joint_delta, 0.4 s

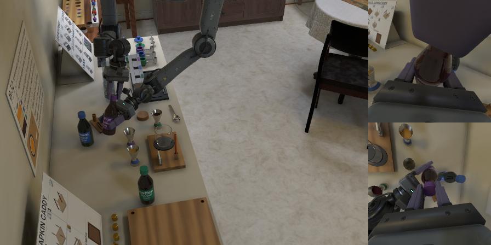R joints 0 2 -15 113 -69 -102 -134, 412 -127 224, 35 -13 -93, 53 -79 31, 31. L joints 12 -2 -71 55 35 7 -159, 465 -152 121, 83 -53 -17, -55 -83 -9, 62. Torso joints 757. Base. Camera 1776 506 1251, -76 -18 -62, -22 98 -3

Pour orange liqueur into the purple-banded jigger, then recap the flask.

R497506488512528490428489 L501504500506497498502478
